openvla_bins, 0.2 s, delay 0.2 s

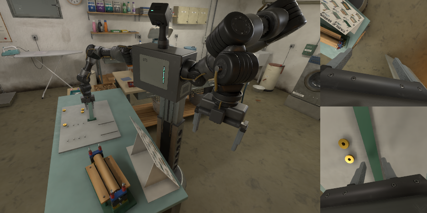R -645 12 1437, -4 85 52, 91 -18 37, 42. L 161 89 468, -5 85 52, 79 35 -51, 110. Base. Camera 1668, 5 -85 -52

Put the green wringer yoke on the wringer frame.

127 137 135 128 128 128 97 128 128 128 128 128 128 255 128 128 128
